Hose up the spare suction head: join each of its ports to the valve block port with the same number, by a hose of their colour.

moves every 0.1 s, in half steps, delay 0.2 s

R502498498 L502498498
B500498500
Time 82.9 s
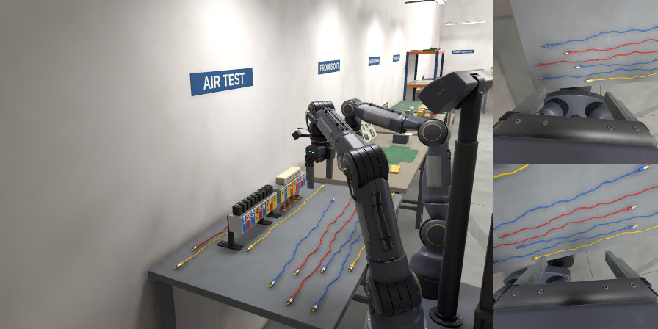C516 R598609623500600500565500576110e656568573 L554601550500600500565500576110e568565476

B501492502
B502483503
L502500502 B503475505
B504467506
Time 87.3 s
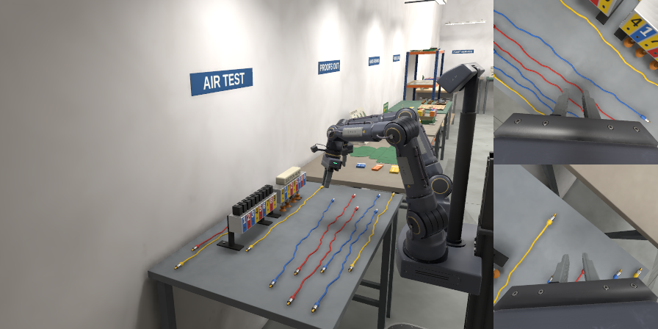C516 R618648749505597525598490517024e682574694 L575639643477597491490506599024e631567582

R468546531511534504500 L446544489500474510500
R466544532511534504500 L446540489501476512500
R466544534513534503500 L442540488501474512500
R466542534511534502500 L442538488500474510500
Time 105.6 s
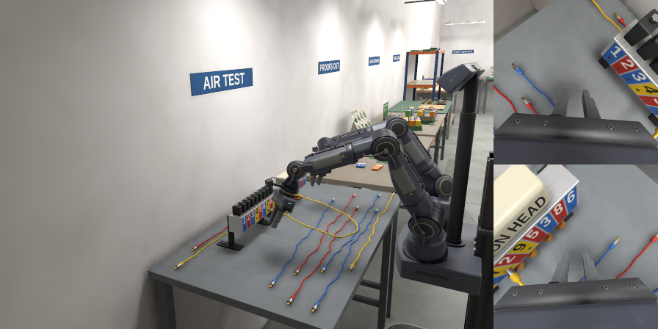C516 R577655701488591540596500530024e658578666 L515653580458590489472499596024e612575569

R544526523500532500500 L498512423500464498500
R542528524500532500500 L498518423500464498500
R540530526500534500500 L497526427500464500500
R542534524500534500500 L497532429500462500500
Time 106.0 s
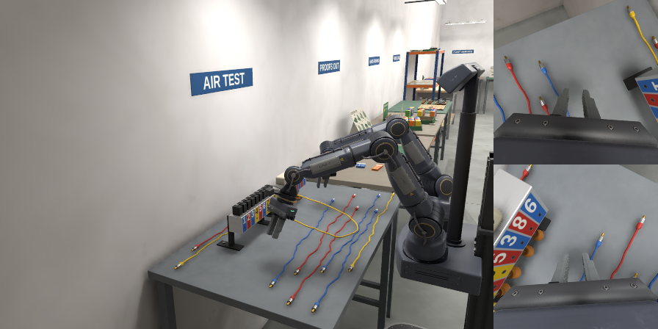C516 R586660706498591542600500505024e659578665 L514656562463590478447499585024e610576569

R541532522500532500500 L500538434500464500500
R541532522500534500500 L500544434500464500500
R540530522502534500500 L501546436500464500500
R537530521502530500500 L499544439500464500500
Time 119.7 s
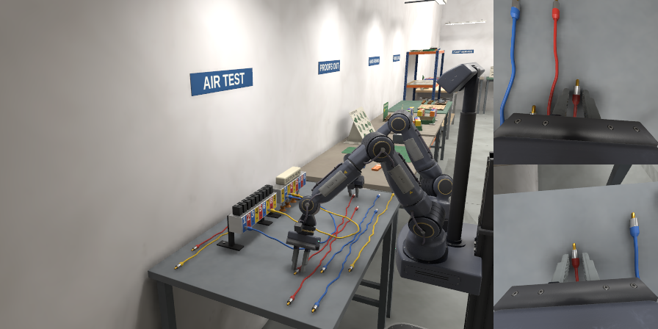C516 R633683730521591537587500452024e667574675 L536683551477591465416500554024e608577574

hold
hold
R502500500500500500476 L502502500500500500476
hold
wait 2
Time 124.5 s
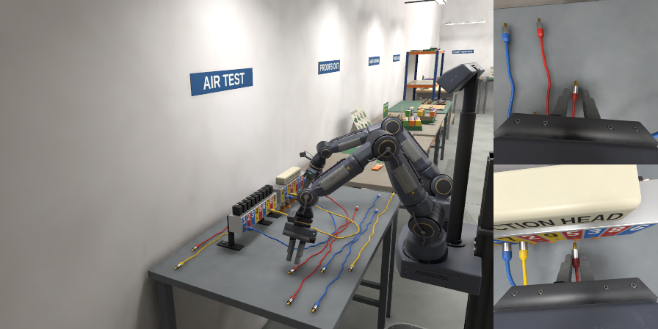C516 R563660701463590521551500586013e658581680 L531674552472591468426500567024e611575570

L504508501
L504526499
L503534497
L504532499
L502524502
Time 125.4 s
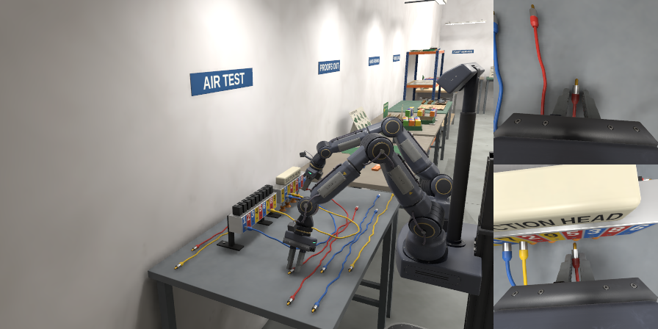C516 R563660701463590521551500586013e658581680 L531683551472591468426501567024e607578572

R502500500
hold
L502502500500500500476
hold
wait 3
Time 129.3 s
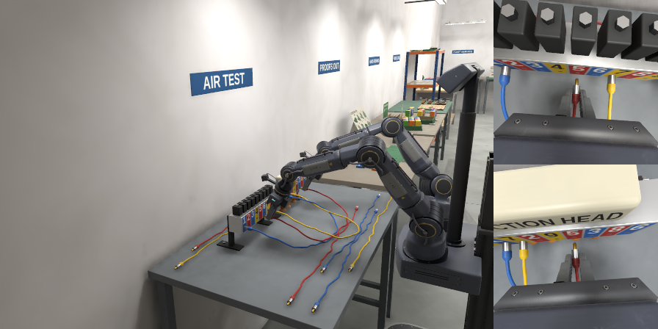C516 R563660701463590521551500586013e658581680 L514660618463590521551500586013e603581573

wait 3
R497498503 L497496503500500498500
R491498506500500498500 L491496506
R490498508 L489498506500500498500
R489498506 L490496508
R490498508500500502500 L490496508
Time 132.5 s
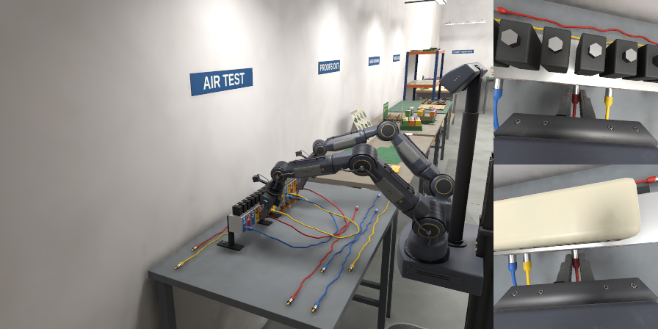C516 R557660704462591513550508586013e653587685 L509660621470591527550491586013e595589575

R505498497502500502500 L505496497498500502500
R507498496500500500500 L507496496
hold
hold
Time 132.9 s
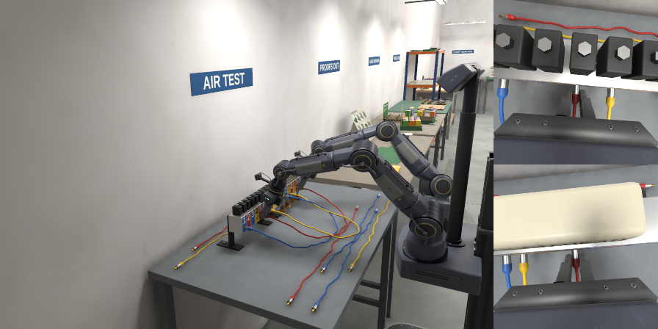C516 R557660704465592520551500586013e653586681 L509660621466592520550500587013e598586577

R505498497500500500511 L505496497500502500511
hold
R507498496 L507496496500500500500
hold
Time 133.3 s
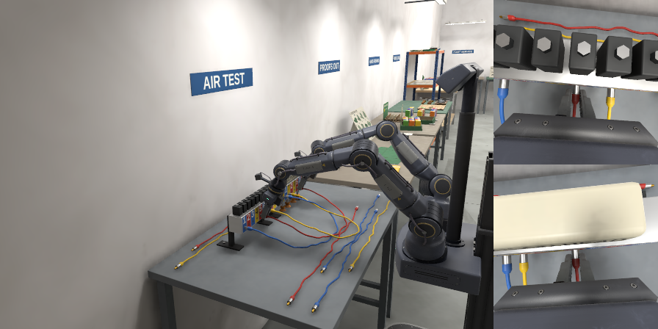C516 R557660704465591520551500586013e653585681 L509660621465592520550500586013e598585576

hold
hold
R500496502 L502496502
R506478499 L506476499
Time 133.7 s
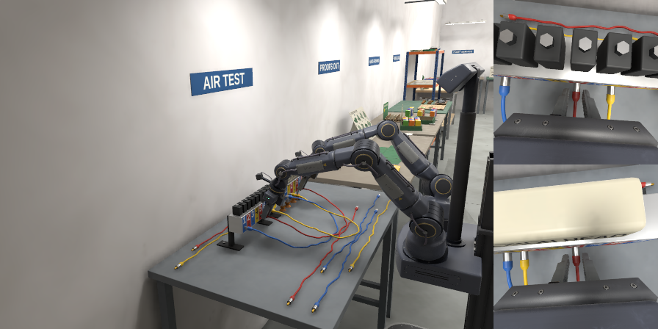C516 R558660703465591520550500586024e654585681 L510660620465592520550500586024e599585576

R513458495 L510452490500498500500
R528446490500508500500 L515446466500490500500
R542452487500518500500 L516454441500480502500
R554474486500528500500 L515476419500470502500
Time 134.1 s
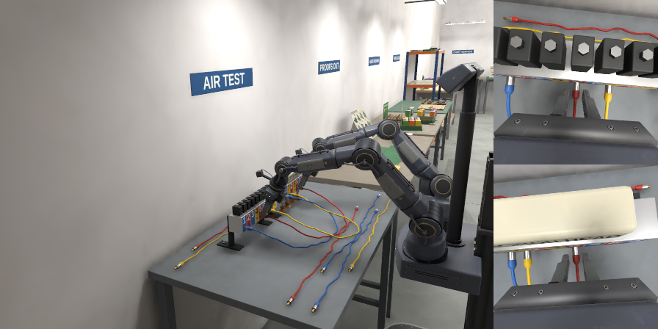C516 R559656703465592520551500586024e656583680 L510655619466592520550500587024e600583575

R561496487500534500500 L513494407500464500500
R561508487500536500500 L512504401500462500500
R561510487502536500500 L512506401498462500500
R563508487502536500500 L512506401498462500500
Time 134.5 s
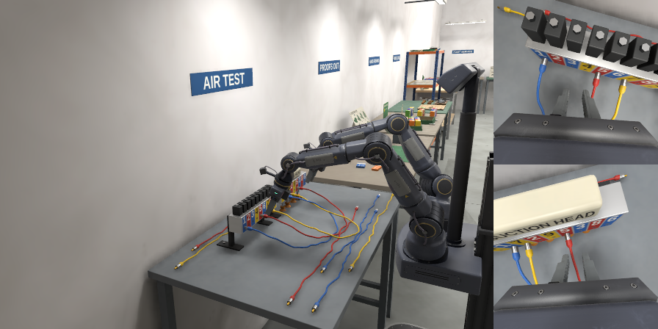C516 R569650700469591526566500575024e663577676 L513650604462591513532500595024e608578569

R561508489500536500500 L512506403500462500500
R563508489500536500500 L513506399500460500500
R563508487500536500500 L514506401498460500500
R562510485500536500500 L512504403498462502500
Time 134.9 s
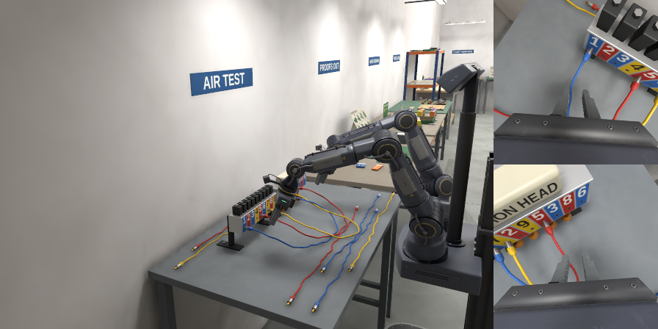C516 R582652697478591534583500555024e669572670 L515651582459591501503500600024e613575565

R559514487500536500500 L512504405500464502500
R557518488500536500500 L514506403500462500500
R557522488500536500500 L514506403498462500500
R555528488500534500500 L513510407498462500500
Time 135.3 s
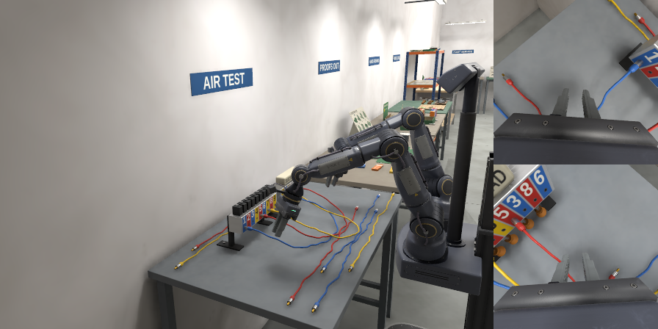C516 R595655694487591539595500531024e674569665 L518653561460591489475500597024e615574562

R555532488502536500500 L515516407500462500500
R552534487502536498500 L514524411500462500500
R550534487500534498500 L515532415498462500500
R551536489500536500500 L513542417498462502500
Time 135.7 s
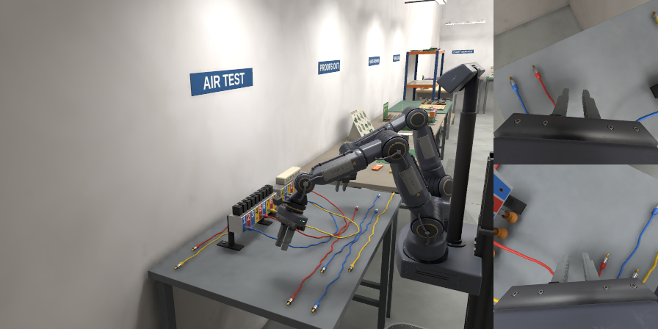C516 R607661691498591542600500504024e676568660 L520656540465591478448500585024e614575560

R550536487500536502500 L512548424498464502500
R548534488500534500500 L513550426500464500500
R547532488500532500500 L514550430500464500500
R535524490500524500500 L511540446500472502500
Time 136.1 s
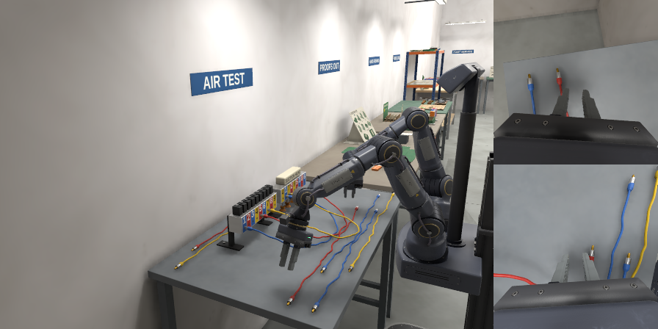C516 R617668689509591541598500478024e674569656 L523665522472591469426500568024e608579560

R525516495500516500500 L509526463498482502500
R516508499500510500500 L506512480498490500500
hold
hold
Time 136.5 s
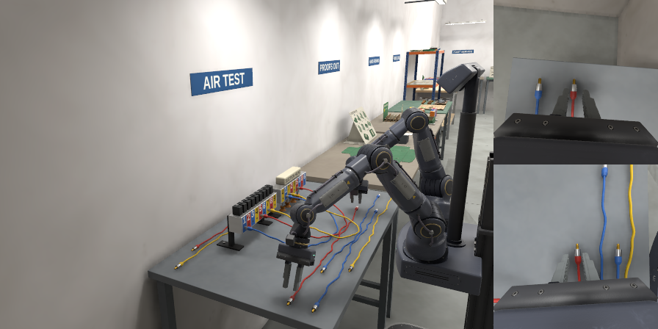C516 R624674687517591539592500460024e673570654 L525674510479591464414500550024e601584559

hold
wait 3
L503496503
hold
hold
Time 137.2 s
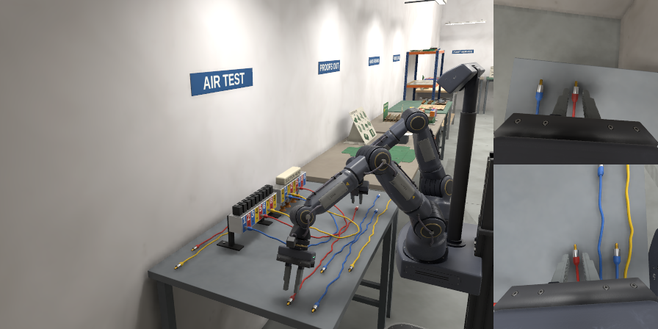C516 R625675687518590539591500458024e673570654 L525675509479591463413500549024e600585559

hold
R502516502 L504516499
R502534502498502500500 L504534499
R502538502 L504536499
R502530502 L502526500
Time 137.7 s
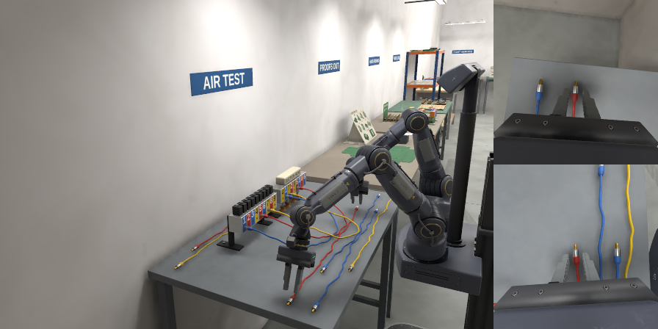C516 R625676687518590539591500458024e672570653 L525676509479591463413500549024e600585560

R504520499 L504520499
R502514500 L502514502
R502508502 L502506502
hold
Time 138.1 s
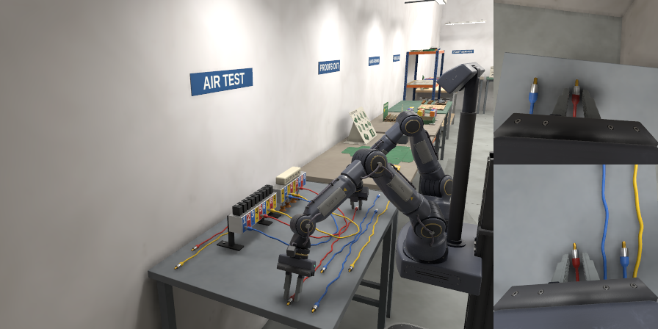C516 R625683687518591538590500457024e667573652 L525683509480591463413500549024e597588560

hold
R502504502500500500476 L502502502500500500476
hold
hold
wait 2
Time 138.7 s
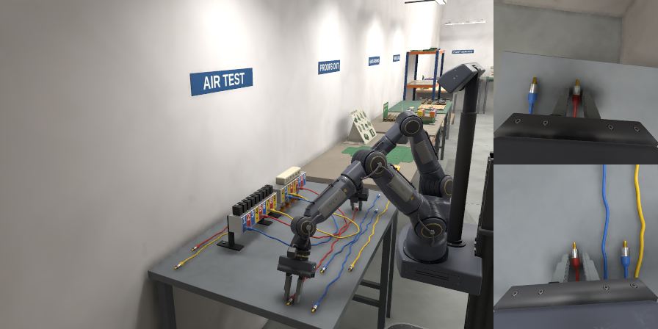C516 R625683687518591538591500457024e667573652 L525683509479590463413500549024e597588560

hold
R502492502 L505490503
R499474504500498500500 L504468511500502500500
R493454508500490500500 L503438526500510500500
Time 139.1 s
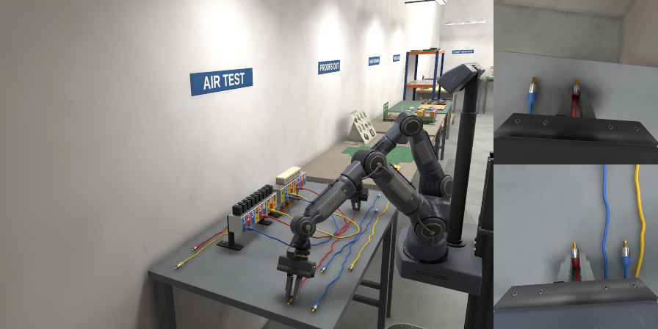C516 R625683687518591538591500458013e667573652 L525683509479590463413500549013e597588560

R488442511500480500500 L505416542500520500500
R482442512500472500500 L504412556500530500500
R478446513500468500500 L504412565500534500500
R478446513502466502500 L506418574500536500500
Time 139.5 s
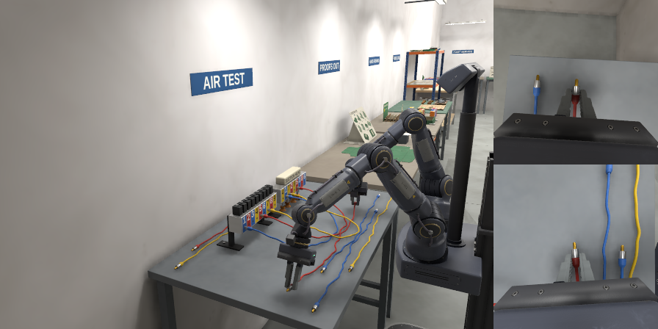C516 R623675688515591539594500465013e672570655 L525672514476591465417500556015e604582560

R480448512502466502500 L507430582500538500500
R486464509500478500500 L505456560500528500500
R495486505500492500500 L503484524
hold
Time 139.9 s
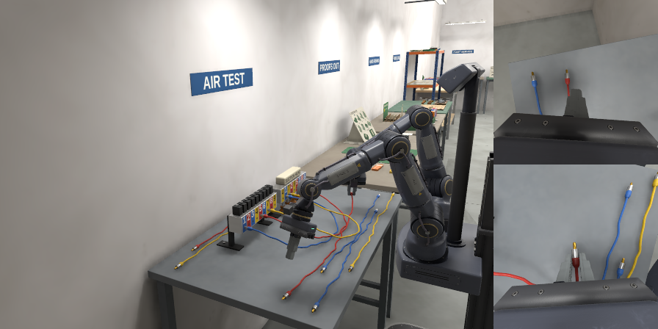C516 R618664690504590542599500489013e680567659 L526655530468590472435500576000e617573559

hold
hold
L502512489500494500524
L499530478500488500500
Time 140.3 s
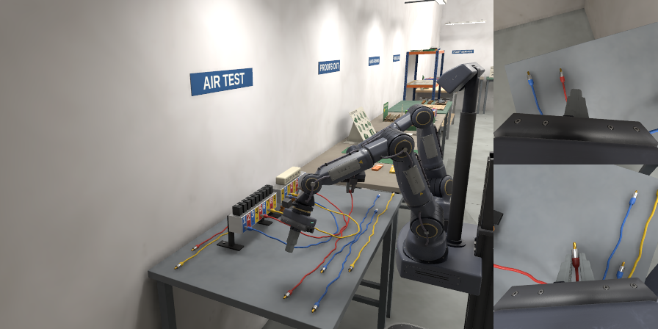C516 R617662691503590543600500492013e681567660 L526654533466590474439500579000e618573559

L496546464500482500500
L496556454500478500500
L495562450500476502500
L496560454500476502500
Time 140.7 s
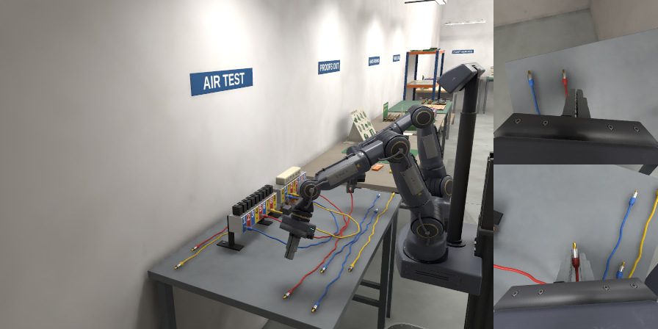C516 R617662691503590543600500492013e681567660 L525660528469591471433500574009e614575560

L499546465500480500500
R502498502 L501532475500486500500
L501514487
hold
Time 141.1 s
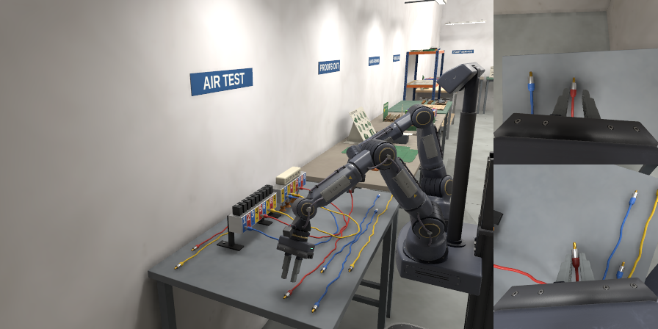C516 R617662691503590543600500492013e681566660 L524672519474591467421500561024e604581561

hold
L502514502
L502532502
L502536502
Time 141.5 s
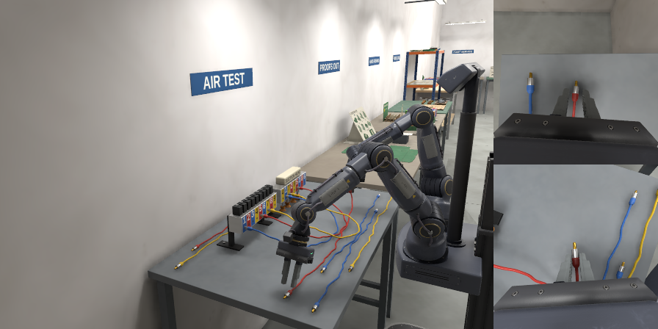C516 R617662691503590543600500492013e681566660 L524675517475591466419500559024e603583561

L502528502
L502520502
L502514500
hold
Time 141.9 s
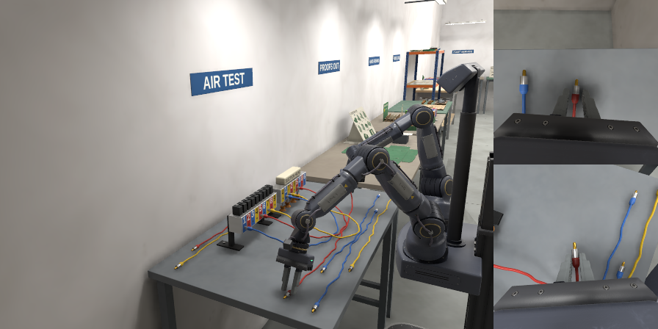C516 R617662691503590543600500492013e681567660 L524682517475591466419500559024e599585561

hold
hold
L502502502500500500476
hold
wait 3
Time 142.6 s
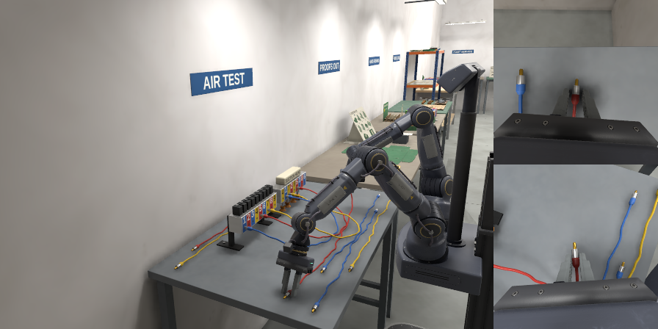C516 R617662691503590543600500492013e681567660 L523683517475591466419500559024e599586562

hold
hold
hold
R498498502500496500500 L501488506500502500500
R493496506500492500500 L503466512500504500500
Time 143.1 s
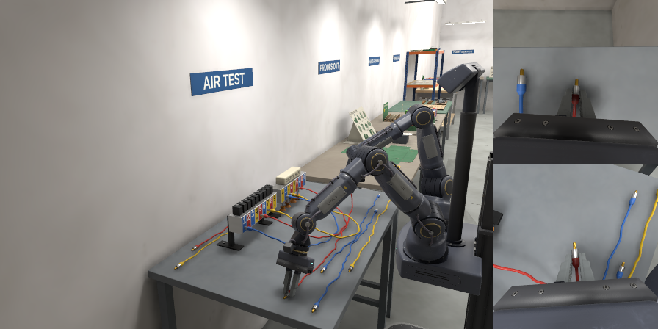C516 R617662691503590543600500492013e681567660 L524683517475591466419500559013e599586561

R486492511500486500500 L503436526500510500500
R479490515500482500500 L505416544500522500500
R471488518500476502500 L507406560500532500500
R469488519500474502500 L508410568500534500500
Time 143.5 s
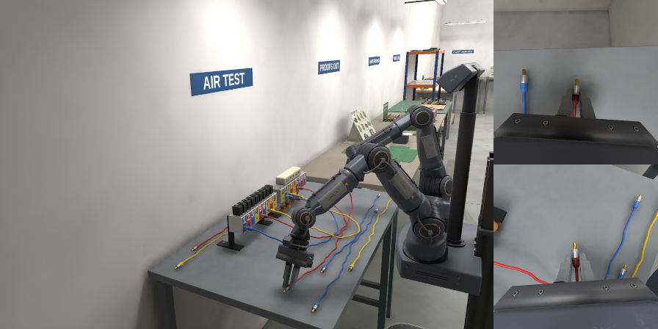C516 R615661692501590543600500498013e681567661 L523677520474591467422500562013e602583562

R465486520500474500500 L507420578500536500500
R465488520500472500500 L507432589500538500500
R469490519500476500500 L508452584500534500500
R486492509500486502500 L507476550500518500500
